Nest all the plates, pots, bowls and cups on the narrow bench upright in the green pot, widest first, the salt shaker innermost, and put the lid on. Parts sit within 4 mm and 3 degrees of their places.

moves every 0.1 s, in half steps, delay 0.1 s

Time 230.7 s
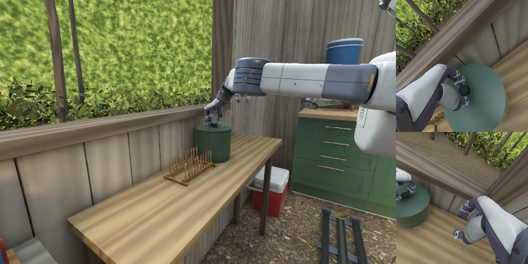C514 R565517525485597479418500557037t515521625i524573626m506573625r490541566l479539560e663514520 L519545485500600500577500436023t516474624i524435626m507436625r490457556l478458551e535493386

L500504500
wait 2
Lt501492498i499506498m500502499
Lt500499500i500501500m500500501
Lt500502500i500498500m500498500
Lt500504500i500496500m500496500
Lt500507500i500490500m500491500r500501502l500501501
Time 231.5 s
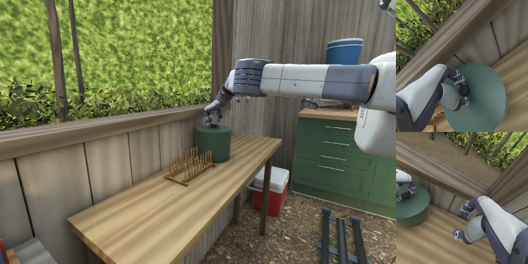C514 R565517525485597479418500557037t515521625i524573626m506573625r490541566l479539560e663514520 L519546485500600500577500436028t515476624i524434626m506434625r490457556l478458551e535493386

Li500490500m500492500r500504503l501503503
Lt500502500i500491499r500501505l501502505
Lt500499500r500501504
Lr500499505l500500502
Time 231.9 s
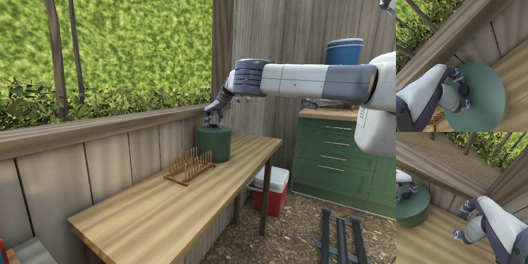C514 R565517525485597479418500557037t515521625i524573626m506573625r490541566l479539560e663514520 L519546485500600500577500436041t515481625i524424625m507427625r490459560l479461555e535493386

Li500502500l500500502
L500498500t500495500i500501501m500501500r500501504l500500504e501488498
L500492500t500490498i500503500m500504499r500501501l500500502e501486498
L500474496t501486497i499505499m500507498r500500497l501499498
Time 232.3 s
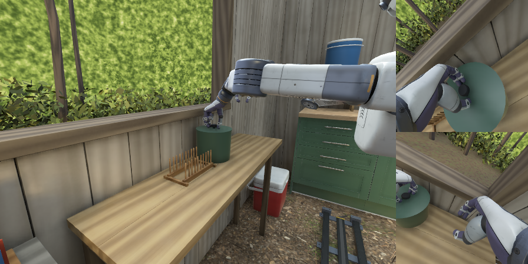C514 R565517525485597479418500557037t515521625i524573626m506573625r490541566l479539560e663514520 L519545485500600500577500436035t515476624i524424625m507428625r490460565l478461559e535491386

L501454489t500504500i500502500m500499500r500500501l501500501
L501438476t499509501m500496501l500500502
L502436458500498500500t499509502r500500502l500500502
L504442437500496500500r500500501l500500501
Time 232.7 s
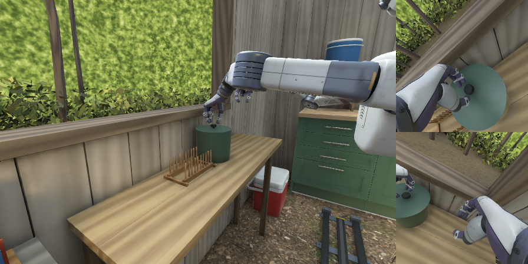C514 R565517526485597479418500557037t515521625i524573626m506573625r490541566l479539560e663514520 L520534481500600500577500437038t515479624i524426625m507427625r490460566l479461559e533486381

L505446417500496500500
L507450402500496500500e475464410
L508452395500494500500
L509452394498494499500
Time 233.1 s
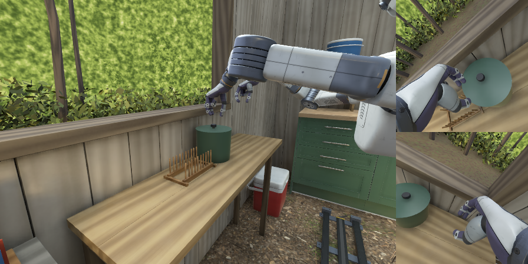C514 R565517525485597479418500557037t515521625i524573626m506573625r490541566l479539560e663514520 L521524462499600501580501439039t515480625i524426625m507427625r490460566l479461560e529479364

L508456398498494499500
L505462412
L503474438498498499500
L503486465498498499500
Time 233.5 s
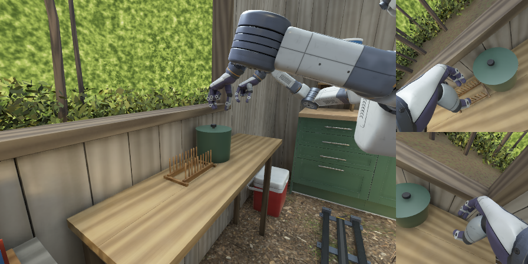C514 R565517525485597479418500557037t515521625i524573626m506573625r490541566l479539560e663514520 L523517446499600501581501442039t515480625i524426625m507427625r490460566l479461560e527477348

L502494488
hold
hold
hold
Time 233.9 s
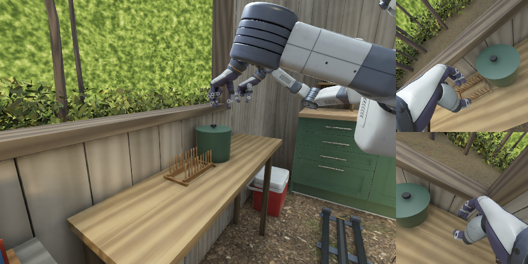C514 R565517526485597479418500557037t515521625i524573626m506573625r490541566l479539560e663514520 L523515443500600500582500442039t515480625i524426625m507427625r490460566l479461560e527476346

hold
hold
hold
hold
